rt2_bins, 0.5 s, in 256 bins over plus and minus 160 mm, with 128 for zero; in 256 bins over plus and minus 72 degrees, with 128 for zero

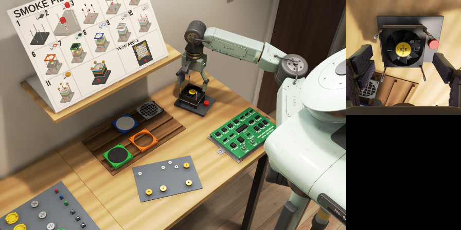R 765 -93 103, 0 -1 -100, -93 -36 0, 93. Base. Camera -129 732 1164, 54 -44 -71, -62 -78 1

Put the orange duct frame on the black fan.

0 109 145 149 129 122 142 52 128 128 128
